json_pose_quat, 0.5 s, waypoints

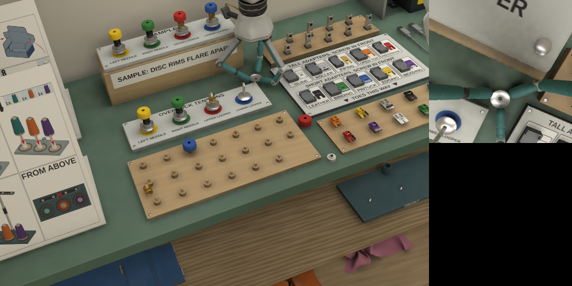R 124 -814 -28, 0 0 -100, -100 -5 0, 29, tips 0 -20 167, 18 11 167, -18 11 167. Base. Camera 368 112 732, -10 -71 -70, -97 22 -9
{"arm": {"position": [0.124, -0.814, -0.028], "rotation": [0.000, 0.726, -0.688, 0.000], "gripper": 0.029, "thumb": [0.000, -0.020, 0.167], "index": [0.018, 0.011, 0.167], "middle": [-0.018, 0.011, 0.167]}, "base": [0.000, 0.000, 0.000]}

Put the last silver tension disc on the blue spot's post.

{"arm": {"gripper": 0.007, "thumb": [0.000, -0.014, 0.165], "index": [0.012, 0.007, 0.164], "middle": [-0.011, 0.007, 0.165]}}
